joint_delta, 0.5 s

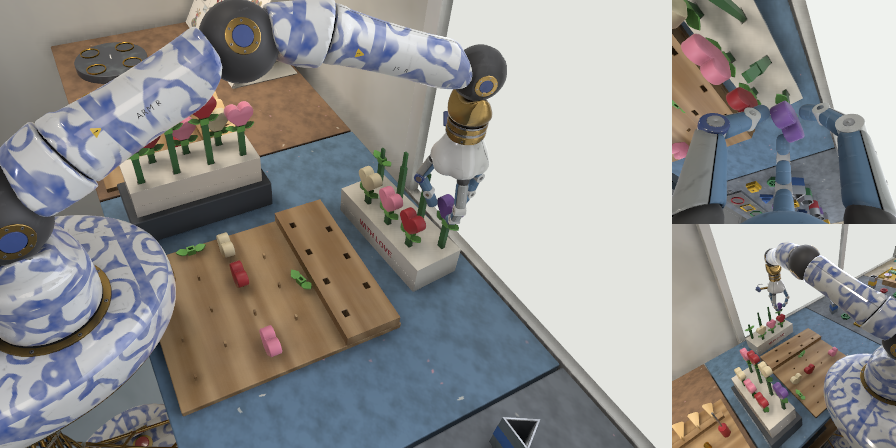R joints -6 63 -40 53 37 73 33, 673 -115 163, 2 0 -100, 50 -86 1, 39, tips 0 -27 146, 24 14 147, -23 12 146. Torso joints 588. Base. Camera 129 -568 792, 40 58 -71, 84 -54 4

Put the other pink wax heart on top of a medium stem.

R491484480506507518495506t500497501i501501500m497503501 B500500500
